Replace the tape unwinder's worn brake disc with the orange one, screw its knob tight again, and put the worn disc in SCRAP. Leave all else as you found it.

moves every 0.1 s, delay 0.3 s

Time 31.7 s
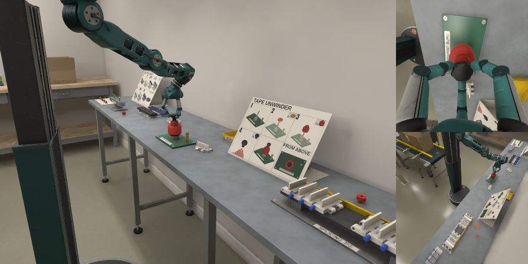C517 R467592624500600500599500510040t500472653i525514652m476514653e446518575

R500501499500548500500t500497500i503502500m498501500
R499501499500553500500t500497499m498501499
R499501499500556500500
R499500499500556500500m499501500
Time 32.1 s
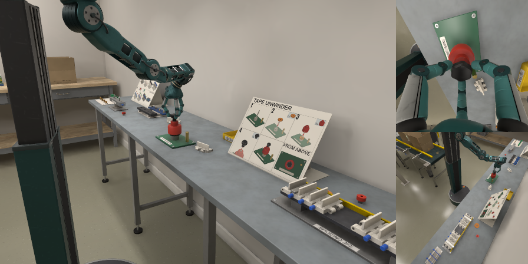C517 R467592624500600500596500472045t500469653i527515653m473515653e443527569

R499500499500556500500
R499500500500557500500t500501500
R499501500500557499500
R499500500500556499500
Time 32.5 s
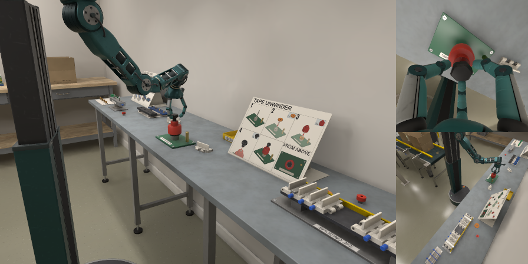C517 R467592624500600499548500412050t500466652i529517653m472516652e436542559

R499500500501542499500
R500500501501521499500
hold
hold
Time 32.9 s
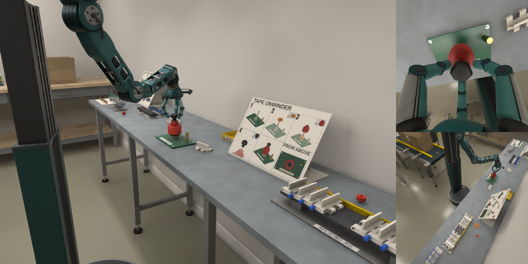C517 R467592624500600500472500404049t500467652i529517653m471517653e427549554

hold
hold
R499500499499499501500t500502501i497498500m503498500
R499500499499498501500t500504501i495497500m505497500
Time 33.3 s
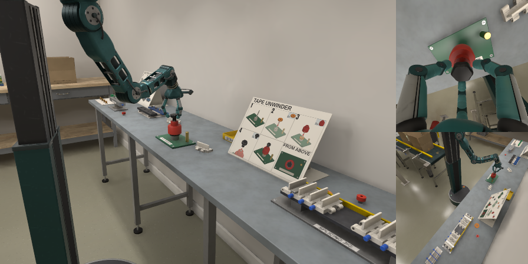C517 R467592624501600501462501407049t500467652i529517653m471517653e425550554

R500499500500496500500t500504500
R500499500500490500500t500501500i495497500m505497500
R500499499500473500500t500502499i498499499m502499499
R500499499500456500500t500508498i492495497m508495497
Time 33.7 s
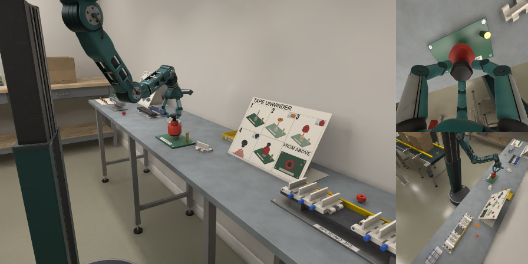C517 R467592624500600500464500407043t500469653i526515653m474515653e426550554

R501499500500446500500t500514495i486492493m514492493
R501499500500443501500t500517493i481489491m518490491
R500499500500443501500t500516494
R500498500501443501500m517490492
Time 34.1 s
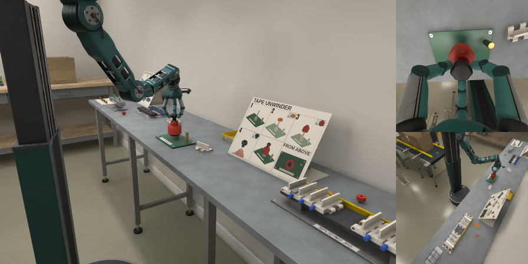C517 R467592624500600499507499400041t500470653i525514653m476514653e429548554

R500498500501444501500
R500498501500445501500
R500497501500449500500
R500497501500454500500
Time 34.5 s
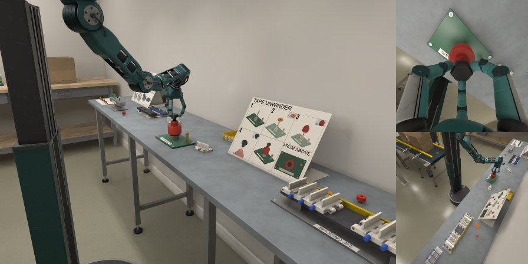C517 R467592624500600500577500437039t500471652i524514652m477513652e437540561

R499497500500464500500
R499497500500480500500
R499497500500493500500
hold
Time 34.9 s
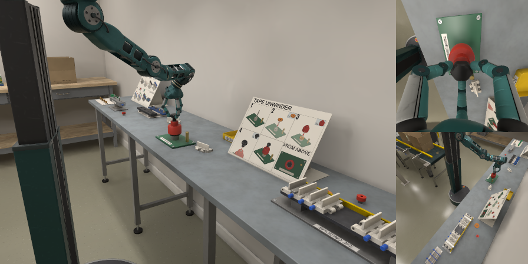C517 R467592624500600500600500501039t500471652i524514652m477513652e444524571

hold
R499499500500501500500t500509497i489493496m510494496
R499500500500502500500t500502499i498499499m502499499
R499500500500505500500t500499500i501500500m499500500
